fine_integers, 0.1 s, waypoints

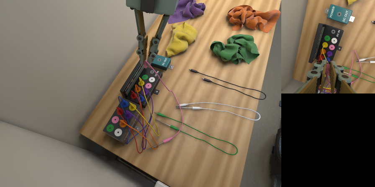R 1025 257 224, 10 25 -96, -97 -18 -14, 10. Base. Camera 825 552 615, 34 -36 -87, -87 -47 -14
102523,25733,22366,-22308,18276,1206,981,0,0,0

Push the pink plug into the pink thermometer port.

103865,24132,16450,-20019,19729,4149,0,-2,-39,4
